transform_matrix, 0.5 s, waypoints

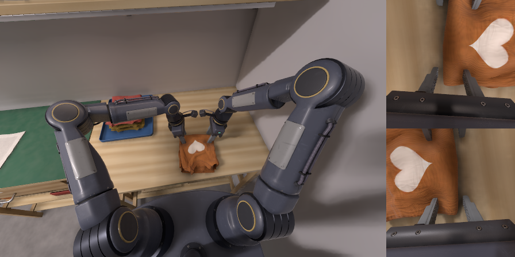R 433 -139 820, -4 28 -96, 99 -10 -7, 48. L 446 -9 819, -9 -20 -98, -99 9 7, 48. Base. Head -7 54. Camera 45 -9 1451, 58 -7 -81, -12 -99 0
right matrix: 0.112 0.993 -0.045 0.433 0.955 -0.095 0.281 -0.139 0.275 -0.074 -0.959 0.820; gripper: 0.048
left matrix: -0.075 -0.993 -0.091 0.446 -0.976 0.092 -0.199 -0.009 0.206 0.074 -0.976 0.819; gripper: 0.048
base: 0.000 0.000 0.000
head: -0.119 0.949

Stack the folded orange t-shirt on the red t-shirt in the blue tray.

right matrix: 0.110 0.993 -0.037 0.430 0.955 -0.095 0.280 -0.139 0.275 -0.066 -0.959 0.818; gripper: 0.039
left matrix: -0.070 -0.994 -0.085 0.443 -0.976 0.086 -0.200 -0.008 0.206 0.069 -0.976 0.817; gripper: 0.042
